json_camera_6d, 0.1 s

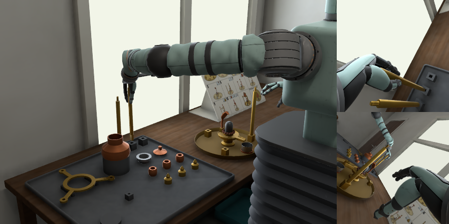R 447 -55 1663, -62 77 17, -76 -53 -37, 81, tips 13 -9 103, 20 89 104, 5 89 105. L -147 -47 1461, 0 93 36, 40 33 -85, 7, tips 13 -29 104, 21 -48 106, 5 -49 105. Base. Camera 698, 0 -93 -36
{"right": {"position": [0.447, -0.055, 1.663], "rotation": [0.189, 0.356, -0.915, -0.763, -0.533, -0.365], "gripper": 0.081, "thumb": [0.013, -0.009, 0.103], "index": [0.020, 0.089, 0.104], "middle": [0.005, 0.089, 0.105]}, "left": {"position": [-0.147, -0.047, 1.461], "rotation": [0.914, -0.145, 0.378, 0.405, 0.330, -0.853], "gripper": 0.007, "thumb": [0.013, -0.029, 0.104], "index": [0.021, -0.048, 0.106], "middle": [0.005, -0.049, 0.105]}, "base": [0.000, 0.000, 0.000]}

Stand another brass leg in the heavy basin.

{"right": {"position": [0.447, -0.055, 1.663], "rotation": [0.189, 0.356, -0.915, -0.763, -0.533, -0.365], "gripper": 0.081, "thumb": [0.013, -0.010, 0.103], "index": [0.020, 0.089, 0.104], "middle": [0.005, 0.089, 0.105]}, "left": {"position": [-0.146, -0.050, 1.460], "rotation": [0.914, -0.145, 0.378, 0.405, 0.330, -0.853], "gripper": 0.000, "thumb": [0.014, -0.042, 0.100], "index": [0.019, -0.041, 0.103], "middle": [0.005, -0.044, 0.103]}, "base": [0.000, 0.000, 0.000]}
